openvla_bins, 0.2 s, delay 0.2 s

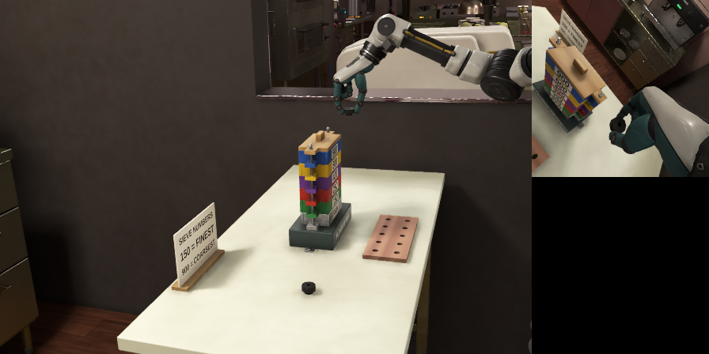R 220 -179 1580, 5 95 30, -100 5 -1, 13, tips 15 28 124, 15 66 126, 6 45 62, -10 42 56, -22 42 51. Base. Camera 1375, -5 -95 -31

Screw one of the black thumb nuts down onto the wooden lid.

113 138 118 128 114 125 0 128 128 128 128 128 128 128 128 128 128 128 128 128 128 128 128 128 128
